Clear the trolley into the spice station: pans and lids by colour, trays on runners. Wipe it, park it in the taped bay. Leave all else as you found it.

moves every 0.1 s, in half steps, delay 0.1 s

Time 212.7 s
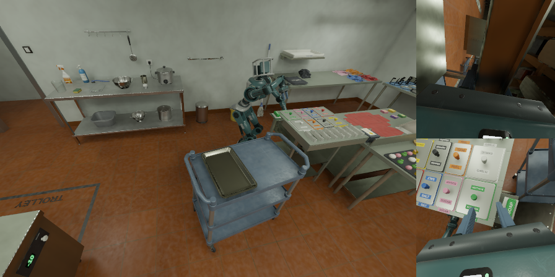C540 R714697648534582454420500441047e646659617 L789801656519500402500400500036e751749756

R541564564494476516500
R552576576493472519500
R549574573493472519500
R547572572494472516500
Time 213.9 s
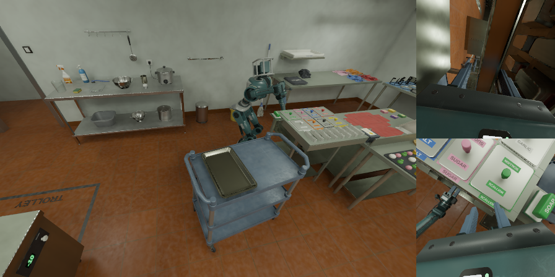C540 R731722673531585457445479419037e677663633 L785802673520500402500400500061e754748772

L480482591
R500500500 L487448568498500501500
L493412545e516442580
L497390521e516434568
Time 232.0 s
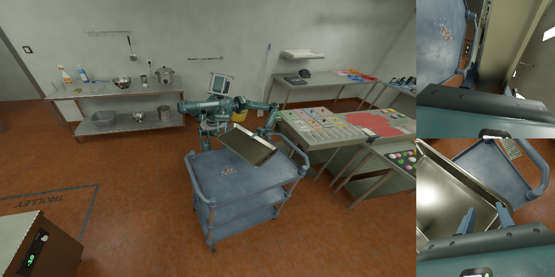C540 R533698503500582443400500501046e459657522 L597712505426501433499400499035e668698609

L577480586498478504500
R500500500 L577484586498480504500
L579488589498480504500
L579488589497478502500
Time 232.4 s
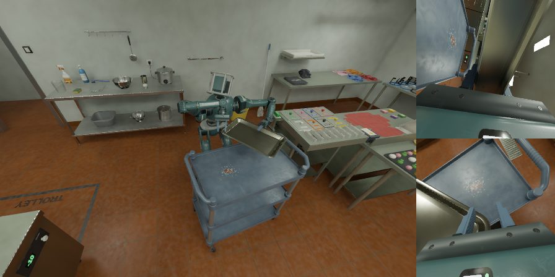C540 R533698503500582443400500501046e459657522 L614709524439501421499400499035e667700639

L579490589497478502500e447542636
L578494588498478504500e436538622
L576494584498478504500
L559496566497482502500
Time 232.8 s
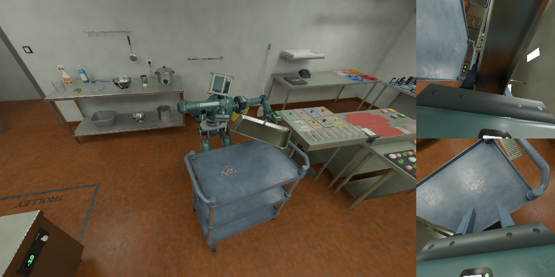C540 R533698503500582443400500501046e459657522 L629708541451502413499400499035e657706661

L532498534
L508498509
L502500499498500504500
L503498501495498503500
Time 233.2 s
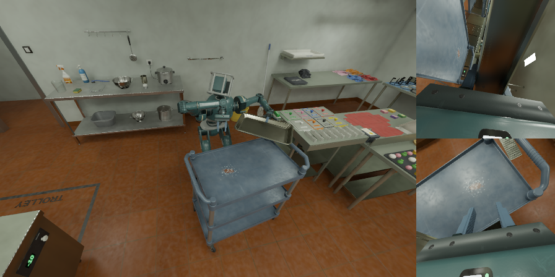C540 R533698503500582443400500501046e459657522 L635708547456502410499400498035e649707672

L501496502
hold
L498498501495502503500
L500496500
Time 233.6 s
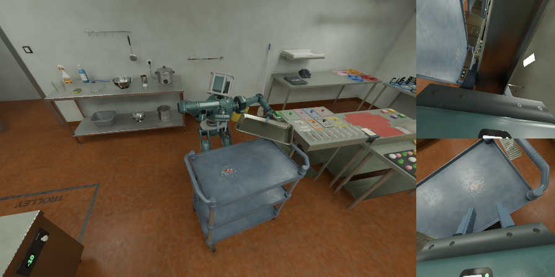C540 R533698503500582443400500501046e459657522 L635708548457501410500400499035e649707672

hold
B499501500
L498496501 B495504500
B490507501
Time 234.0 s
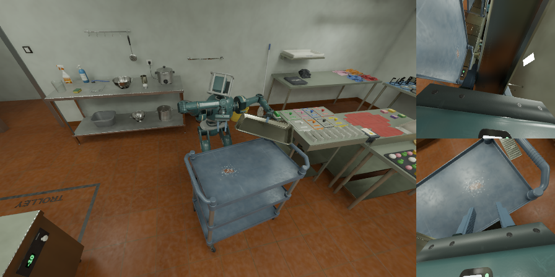C540 R533698503500582443400500501046e459657522 L635708548456500410500400500035e649708672

B484511501
B479515501
B474518501
B470521501
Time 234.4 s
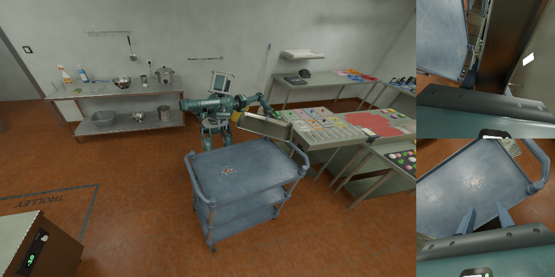C540 R536698513500582443400500501046e462657530 L638708557457500410500400500035e651708680

B465524502
B461527502
B458530502
B455532502
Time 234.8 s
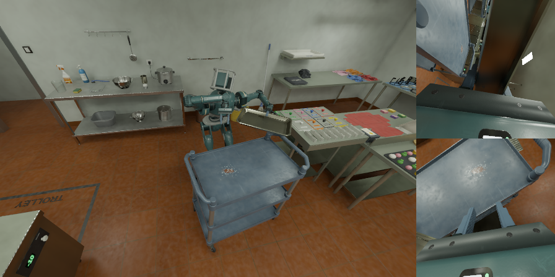C540 R542698535500582443400500500046e469657553 L644708580457500410500400500035e657708704

B453533502
B450535502
B448536503
B447537503
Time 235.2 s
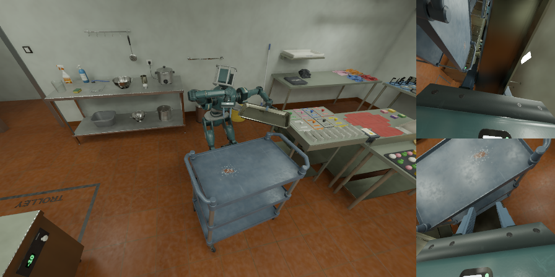C540 R549698557500582443400500499046e474657572 L651708603458500409500400500035e662708724

B446538502
B447537502
B448537503
B448537503
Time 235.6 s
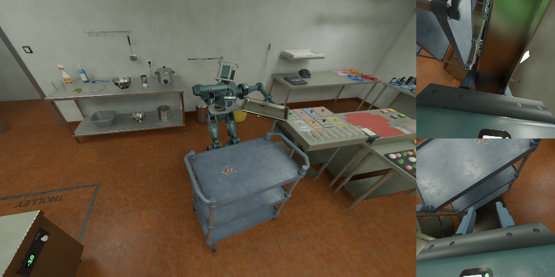C540 R557698586501582443400500499046e482657599 L658708632458500409500400500035e669708753

B450535502
B452533502
B455531502
B458529502
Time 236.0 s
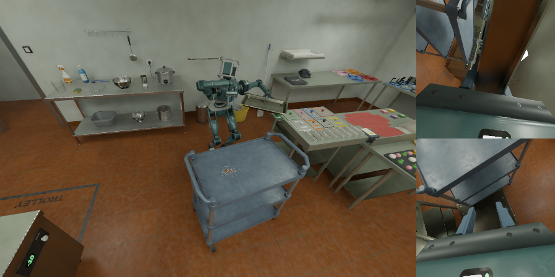C540 R564698612501582443400500498046e490657626 L665708659459500409500400500035e675708781

B462527502
B465525502
B469522501
B474519501
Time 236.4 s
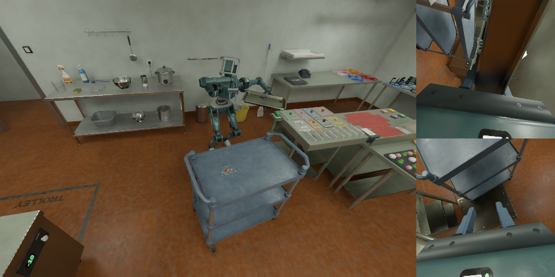C540 R570698632502582443400500497046e495657646 L671708680460500408500400500035e680708802

B479515501
B484511501
B489507501
B494504500
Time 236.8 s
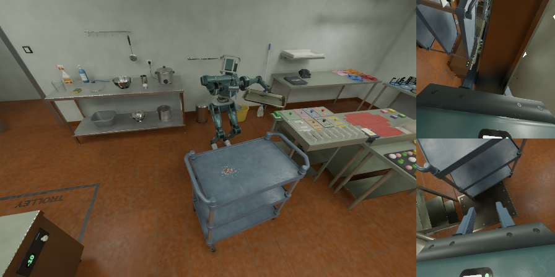C540 R573698643502582443400500497046e499657659 L673708691460500408500400500035e682708816

B500503502
B506505507
B512510515
B518516524
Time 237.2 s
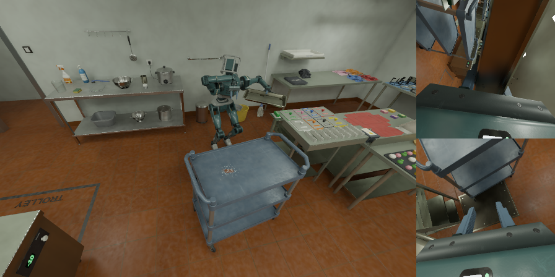C540 R576698642503582443400500496046e501657658 L676708692461500408500400500035e683708816

B524521531
B528525537
B532529543
B535532548
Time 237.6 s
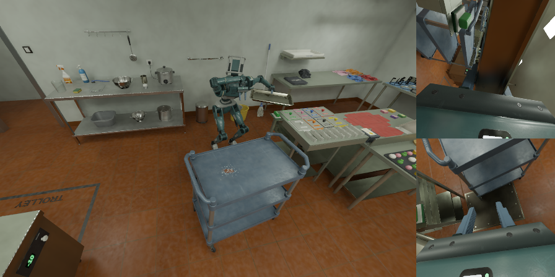C540 R601698637509582443401500485046e522657646 L695708697471500404500400500035e689708821

B538535552
B539537553
B541538555
B541538555
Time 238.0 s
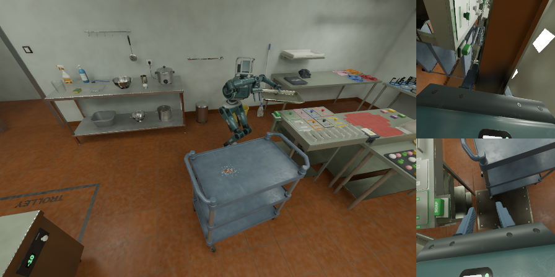C540 R641698635518582446405500470046e560657631 L724708709487500401500400500035e697708830

B539537554
B537535551
B535532547
B532529543
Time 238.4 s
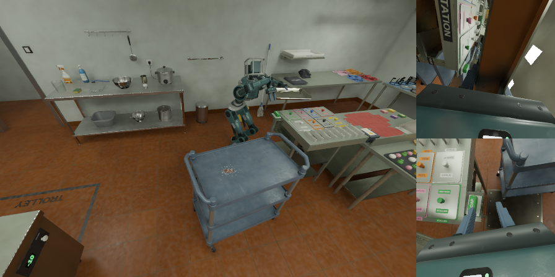C540 R685698640527582450412500453046e612657621 L754708728505500400500400500035e706708843

B527524537
B522520530
B517515523
B512510515
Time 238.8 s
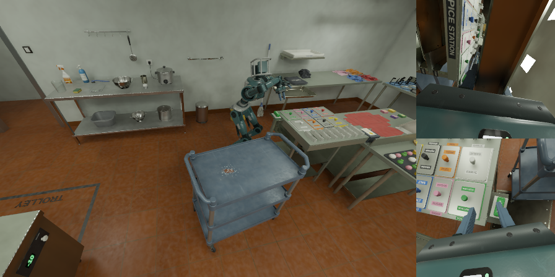C540 R707698645531582452416500445046e633657620 L767708739514500401500400500035e709708849

B506505507
hold
hold
hold
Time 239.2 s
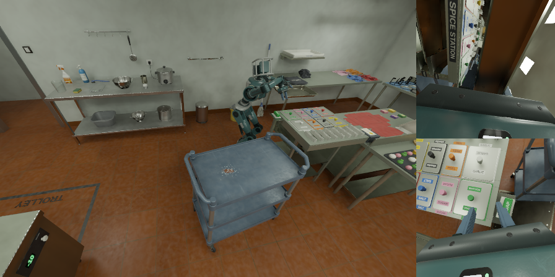C540 R712698646533582453418500443046e641657620 L770708741516500401500400500035e710708851

hold
L500542504
L499584510
L500596512496498500500
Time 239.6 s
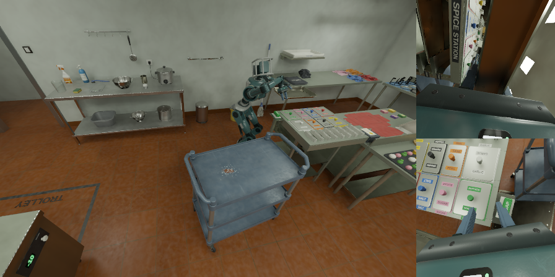C540 R711698646533582453418500443046e640657620 L770715742516500401500400500036e710709851

L499596510e497536495
L497598509497498499500e497536495
L497592509497498499500e497540492
L498574508
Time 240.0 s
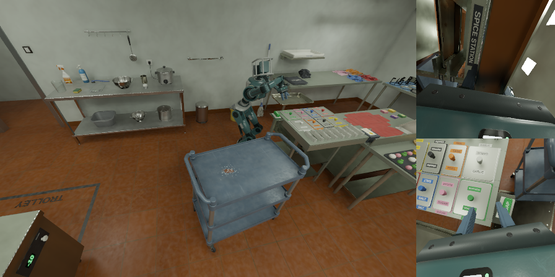C540 R712698646533582453418500443046e640657620 L770738744518500402500400500036e710716850

L499556506e522494498
L497548507e556446495
L499554506e585426484
L502570506497498499500e614432460
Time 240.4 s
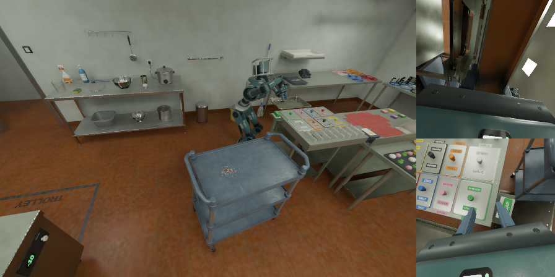C540 R711698646533582453418500443046e640657620 L770754746518500402500400500036e721710847

L502584503e628454436
L505582497
L506568484496500498500
L506548465e559524443
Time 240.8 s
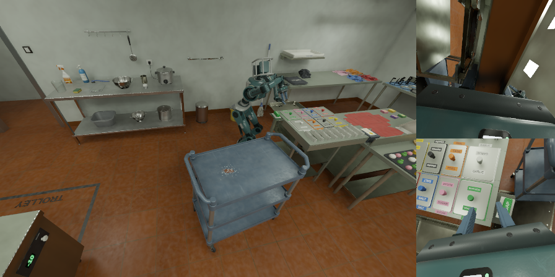C540 R711698646533582453418500443046e640657620 L771771746520500402500400500036e741705836

L509526451e533530462
L511510443e522526471
L513498435e519522474
L513494428e519524471
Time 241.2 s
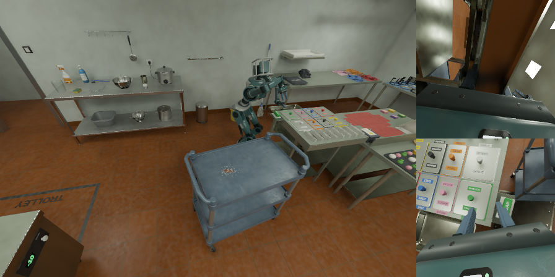C540 R712698646533582453418500443046e640657620 L773777733520501402500400499036e752713824

L516496421e523530462
L519498414e526528455
L519496407
L519498407
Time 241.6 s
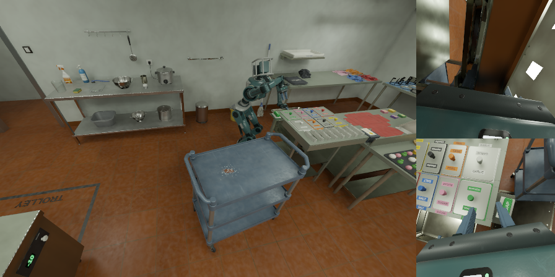C540 R712698646533582453418500443046e640657620 L777778714520501402500400499036e757719814

L518496405
L519496407
L519496407
L519498407e518520424
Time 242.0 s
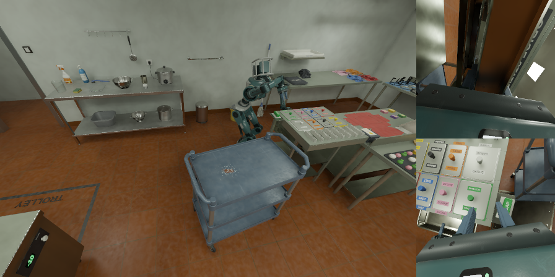C540 R711698646533582453418500443046e640657620 L780778696520500402500400500036e761724804

L520498406
L520496406
L520494406
L520494409
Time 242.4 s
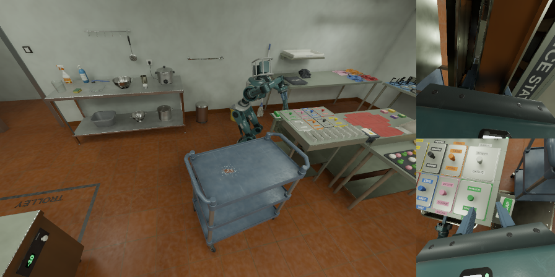C540 R712698646533582453418500443046e640657620 L784780675520500402500400500036e764729787

R493504497500504500511 L520494413e496510417
R477520486503516501500 L515494435
R462538474507528503500 L509492459
R455544472507534503500 L507496481
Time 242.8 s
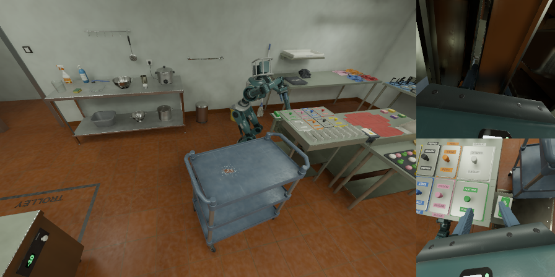C540 R708701644528583452413501450057e639658619 L788780658520500402501400500036e763732770

R454544473507536503500 L505500492
R455542474505534504500 L502506496
R462538477505530504500 L501506497
R476524485504518502500 L499506498
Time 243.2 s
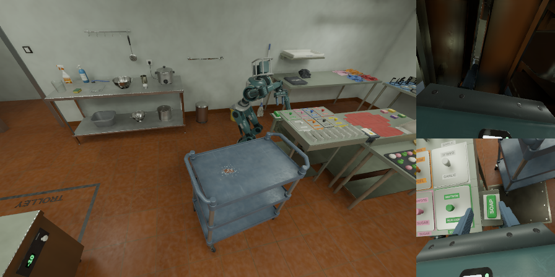C540 R698711638513586450403500475057e636662616 L788781656519500402500400500036e762733766

R491508494501506502500
R499502498
hold
hold
R502506499500502500500 L499506498496500500525
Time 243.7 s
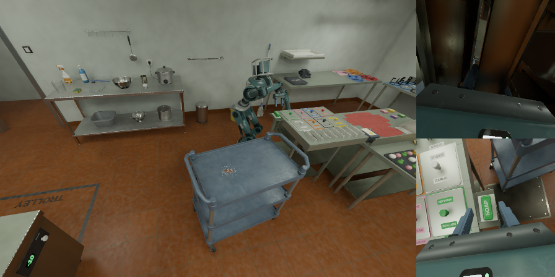C540 R696713637510586450402500480057e635664615 L788781656520500402500400500036e762734766

R504538500502506499500 L499508498500500500500
R506572498503510501500e523518492
R505576497501508502500e527520494
R503564498500506500500e522522493
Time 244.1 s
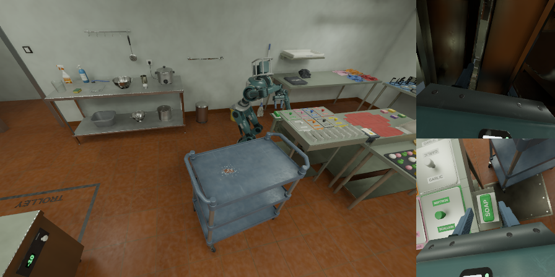C540 R697724636507587451401500486057e639667613 L788781655520500402500400500060e762734765

R501548494e510520493
R502536492
R502532492
R500530493500500500460 L500500507
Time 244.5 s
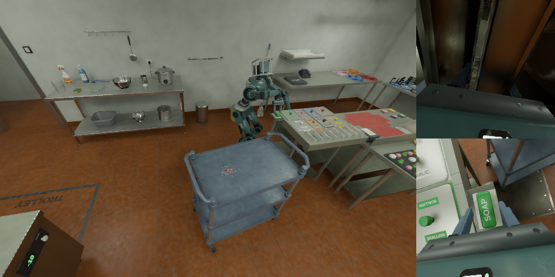C540 R698734635506587451401500487057e641671612 L788782656520500402500400500061e762734765

R500520496502500499460 L492500543
R500504500502500499460 L484500582
R501498502500500500460 L480500598e509482587
R500498500498500501464 L480498598e504478583
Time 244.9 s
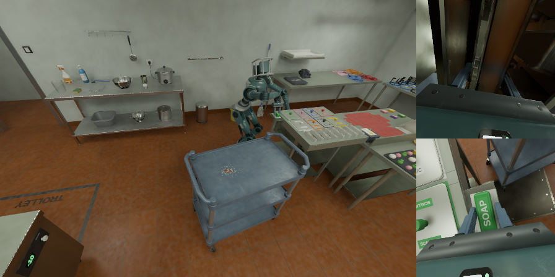C540 R698737634506587451401500487034e641673611 L786782668520500402500400500061e763732779

L482492597e499474584
R500500500 L482480590
L486442566
R500494500 L493406540
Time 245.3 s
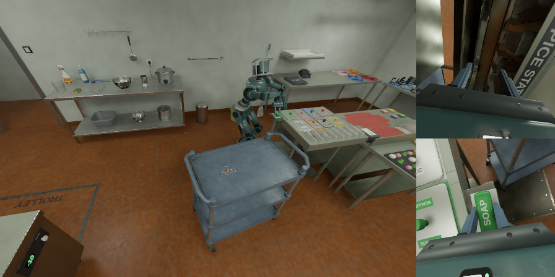C540 R698737634506587451401500488034e641672611 L782780686520500402500400500061e763727794

R500466500 L498384518e495438563
R501432497 L500378507e493438552
R505418485500496500500 L499378503e489448545
R509418466502492499500 L499376503e485454543
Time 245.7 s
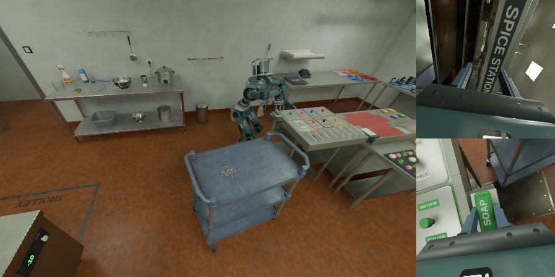C540 R698730634506587451401500487034e639669612 L781756692520500402500400500061e761715808

R513428442502484499500 L499378503e483460540
R517436420500478500500 L500378504e482464535
R521446408500476500500 L502380506e483466530
R522452405502476499500 L505382511497500499500
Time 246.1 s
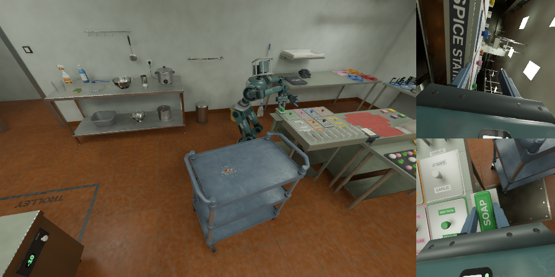C540 R701712619512588453403500474034e626669611 L781725694519500402500400500061e757703819

R517466420500478500500 L510412527494500494500
R515480438498482501500 L516448540490500492500
R515486445498484501500 L520460546489500490500
R514490441499484498500 L521462551486504485500
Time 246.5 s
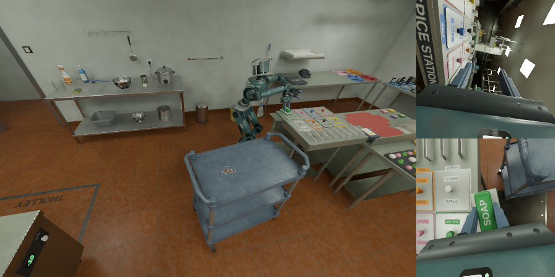C540 R704706604518588456408500461034e622672610 L783709699520496402496400504061e753701825

R515494431499482498500 L520464561481510474500
R518496424499480498500 L518470569478514466500
R520504416499478498500e498510497 L512476566480522461500
R522514405499474498500 L505484559486532452500
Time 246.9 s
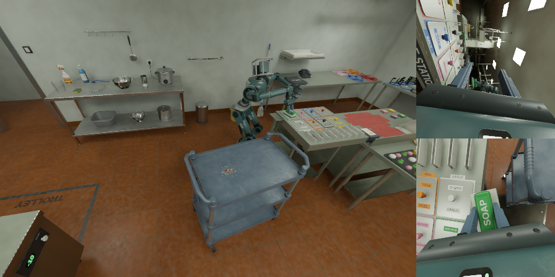C540 R707705589524588459414500449034e621675609 L788701712512479403479404518061e747701831

R523524402498474497500 L496496545498538449500
R522534405496474498500 L489506535510540449500
R515528431496480498500 L485512529520538449500
R508512471 L486518523530532450500
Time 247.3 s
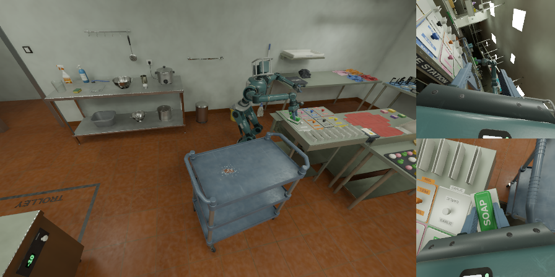C540 R711711565534587464427500432034e624680607 L787700724472482406448420530061e750699828

R504502495 L488522518537524450500e512476482
L488526515543518453500e506474491
L490530511549510454500e503476493
L494532509550502456500
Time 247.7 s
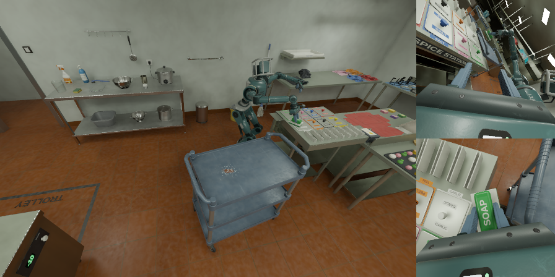C540 R712712563535587464428500430034e624680607 L784705728458524413426436518061e751694826

R500498500 L495532508550494456500
L497532507550486456500
L499530506548478460500
L500528504546470461500
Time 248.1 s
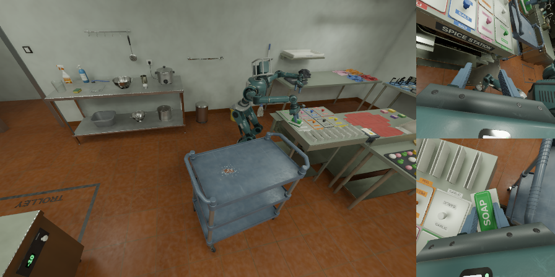C540 R712712563535587465428500430034e624680607 L783711729474562426409458496061e750692827

L500526504543466460500
L500522504540464462500
L502514503528472473500
L503506501512486485500
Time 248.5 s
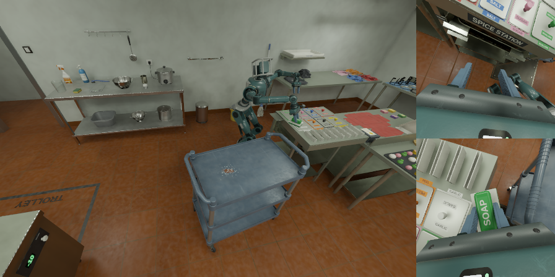C540 R712712563535587465428500430034e624680607 L783717730512585449407492464061e750689826

hold
hold
hold
B499499498
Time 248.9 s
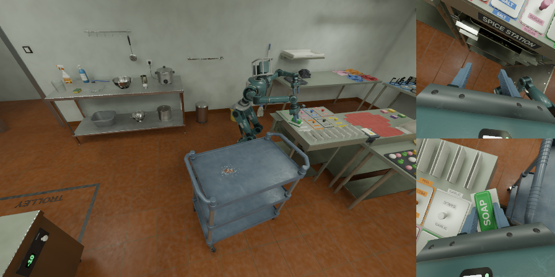C540 R712712563535587465428500430034e624680607 L783718730521587455409500458061e751687825

B498496490
B495490476
B491483461
L497498499 B488477448
